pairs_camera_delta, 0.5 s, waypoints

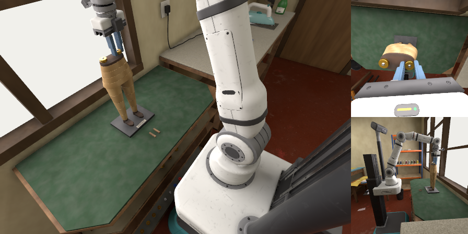R -219 -251 641, 2 66 75, 45 -67 59, 25. Base. Camera 1443, -2 -66 -75

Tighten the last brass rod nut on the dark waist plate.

position x=+1 y=+0 z=-1 rotation rx=+0.0 ry=-1.3 rz=-1.4 grip=+15
